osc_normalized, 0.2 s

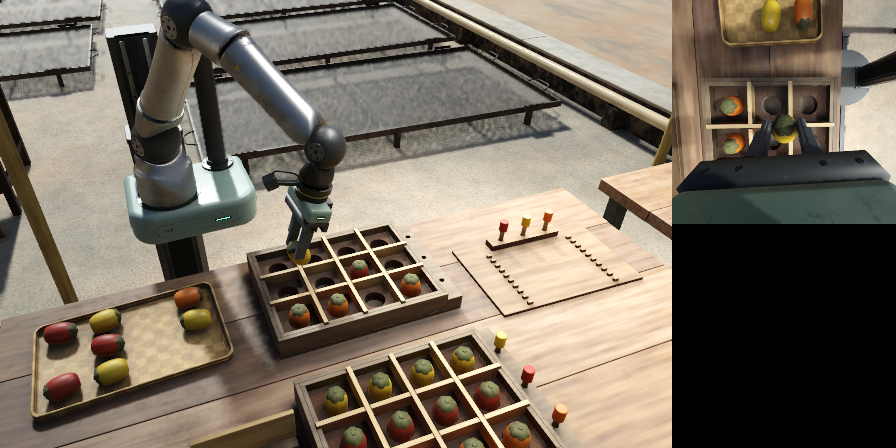R 489 209 129, -3 -29 -96, -100 -5 4, 36. Base. Camera 1307 -20 802, -75 29 -59, 37 93 -1

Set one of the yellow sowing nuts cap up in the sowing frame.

[-0.089, 0.234, -0.008, -0.231, -0.024, -0.026, 0.45, 0.000, 0.000, 0.000]
